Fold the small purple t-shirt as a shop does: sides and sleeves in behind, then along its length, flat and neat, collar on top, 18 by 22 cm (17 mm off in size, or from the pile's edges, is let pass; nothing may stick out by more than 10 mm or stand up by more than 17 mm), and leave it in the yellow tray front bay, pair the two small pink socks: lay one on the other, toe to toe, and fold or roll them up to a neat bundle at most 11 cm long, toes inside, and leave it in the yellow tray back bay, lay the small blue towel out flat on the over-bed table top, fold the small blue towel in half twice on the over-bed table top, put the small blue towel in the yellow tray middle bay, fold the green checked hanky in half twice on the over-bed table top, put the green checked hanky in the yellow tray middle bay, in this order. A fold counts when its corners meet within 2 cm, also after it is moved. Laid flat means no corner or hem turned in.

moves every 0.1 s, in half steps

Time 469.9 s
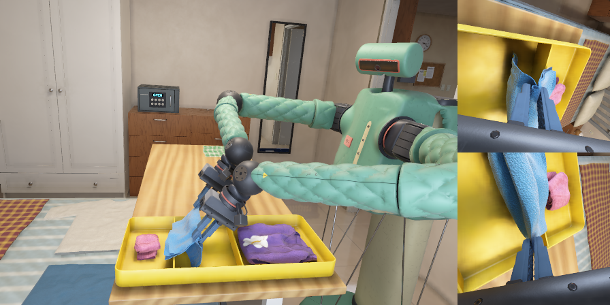C516 R480610472446582481419443487004e503544608 L484614434443582498419443487012e619540368

L502498502
hold
hold
R502496504500500502500
hold
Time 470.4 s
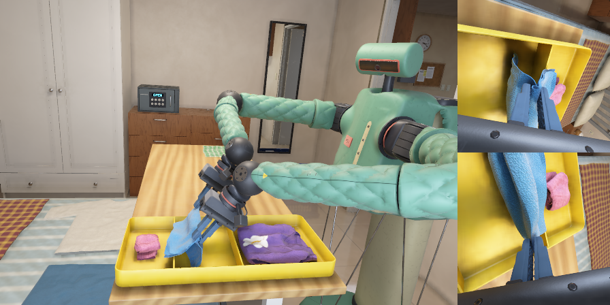C516 R480610472445582481419443487004e503543608 L484614434443582498419443487012e619540368

R500496502 L502494504
L500492502
R500494502 L498490502
R500490502 L496488502
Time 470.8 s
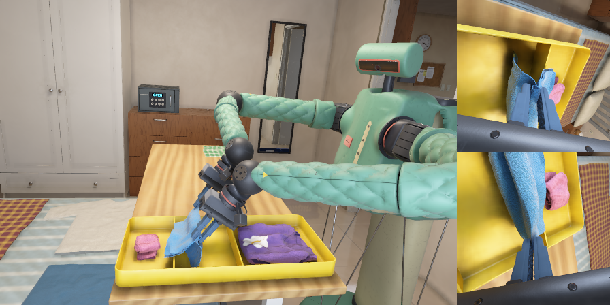C516 R479610472445581481419442487004e503543608 L483614434443582498419443487012e619540369

R496488502 L494484501
R494488501 L490482499
R494490501 L488484501
R494490501 L488488501
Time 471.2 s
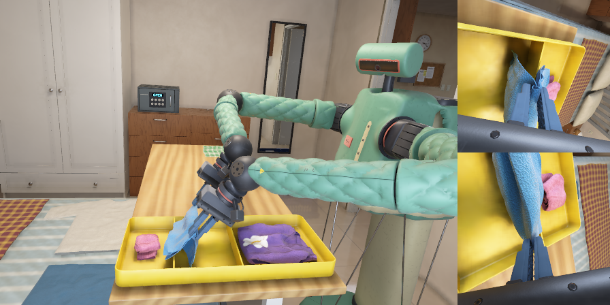C516 R478608472445581481419443487004e503543608 L481611434443582498419443487012e618539369

R490488501 L486490500
R488488500 L486488498e477490509
R490490499 L486490498
R490490501 L484490500
